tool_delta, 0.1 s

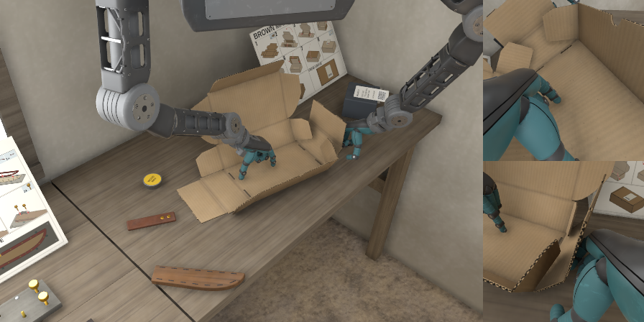R 308 926 1133, -33 90 -29, -58 4 81, 36, tips 15 13 111, 14 84 114, 6 43 75, -10 40 66. L 61 953 1088, 1 100 1, -85 2 -53, 70, tips 15 13 122, 15 -101 125, 6 -43 74, -10 -40 66. Base. Camera 966, 1 65 76, 100 -1 0

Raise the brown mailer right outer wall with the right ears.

R515511489496482488510t500492511i501508511m500500500r500500500 L501506509498500500485t501495501i501509502m500500500r499500500 B500500500
